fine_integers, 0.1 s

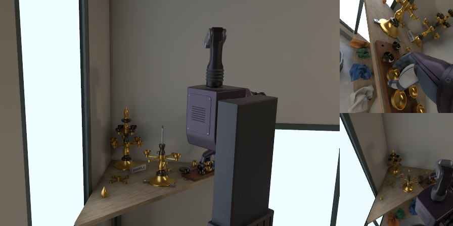R 372 -376 40, 0 0 -100, 71 70 0, 30, tips 13 18 104, 20 61 105, 5 60 105, -9 34 48, -18 35 43. Base. Camera -804 1033 704, 71 -68 -20, -69 -73 2
37185,-37633,3968,-12066,-29002,-8,3009,1329,1783,10421,2038,6054,10527,545,6049,10510,-858,3448,4816,-1793,3456,4307,0,0,0

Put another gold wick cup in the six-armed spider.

37746,-36902,7184,-12058,-29004,1,1517,1480,3568,9938,1907,5148,10341,533,5158,10208,-858,3548,4716,-1793,3556,4307,4,22,4
